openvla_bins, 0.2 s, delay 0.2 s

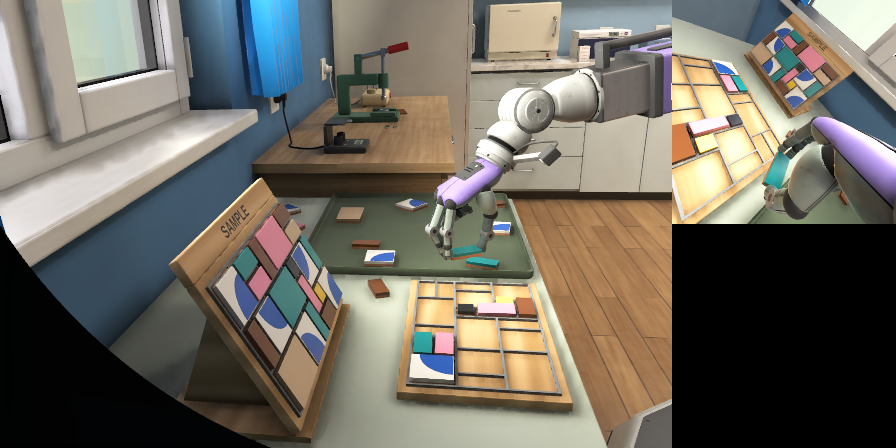R 199 35 939, 5 95 31, -95 13 -27, 47, tips 15 16 122, 23 78 123, 6 77 123, -8 28 64, -17 31 56. Base. Camera 1205, -4 -94 -33

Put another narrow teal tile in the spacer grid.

138 142 97 128 150 136 87 128 128 128 128 128 128 128 128 128 128 128 128 128 128 128 128 128 128
